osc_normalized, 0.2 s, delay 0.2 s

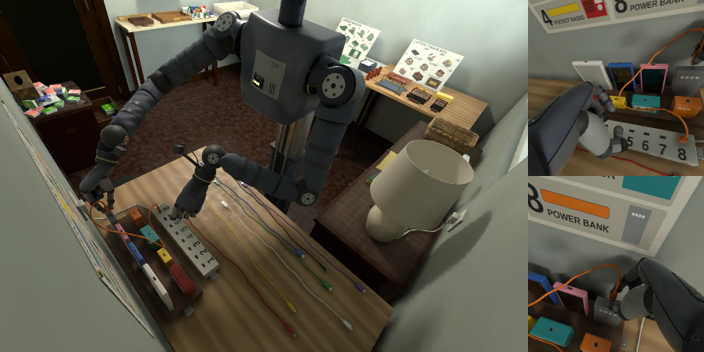R 661 -123 170, 7 44 -89, 100 -6 5, 0, tips 15 36 124, 16 55 126, 6 45 63, -10 43 56, -22 42 51. L 500 22 159, 20 -32 -93, -85 -53 0, 15, tips 17 -26 107, 17 -68 108, 7 -43 74, -10 -40 66, -21 -39 59. Base. Camera 708 497 856, -56 -42 -72, -69 71 12

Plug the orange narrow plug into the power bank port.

[0.001, -0.002, -0.029, 0.000, 0.000, 0.000, 1.00, 0.000, 0.000, 0.000, 0.000, 0.000, 0.000, 0.000, 0.000, 0.000, 0.000, 0.000, 0.000, 0.000, 0.000, 0.000, 0.000, 0.000, 0.000, 0.000, 0.000, 0.000, 0.69, 0.000, 0.000, 0.000, 0.000, 0.000, 0.000, 0.000, 0.000, 0.000, 0.000, 0.000, 0.000, 0.000, 0.000, 0.000, 0.000, 0.000, 0.000]
